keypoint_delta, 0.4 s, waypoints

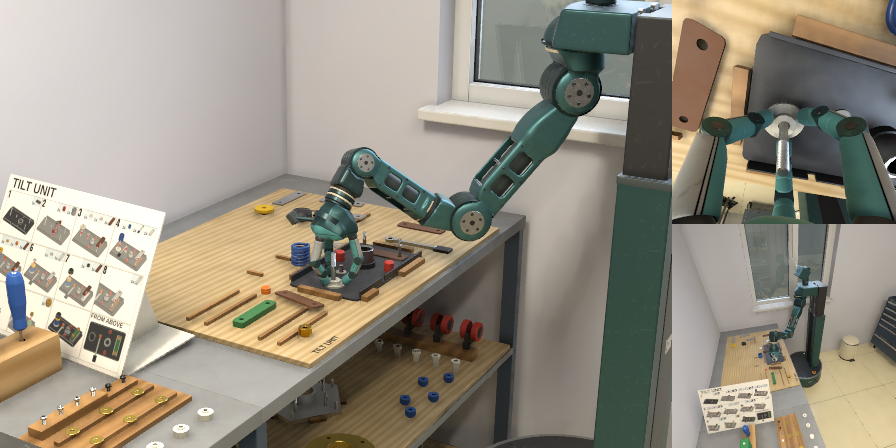R -4 812 2024, -1 100 -1, 73 1 68, 32, tips 0 -22 152, 22 13 153, -22 13 153. Base. Camera 1629, 0 33 95, 100 0 0

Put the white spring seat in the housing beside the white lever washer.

R501500500496500497503500503t500494500i502501500m499501500 B500500500
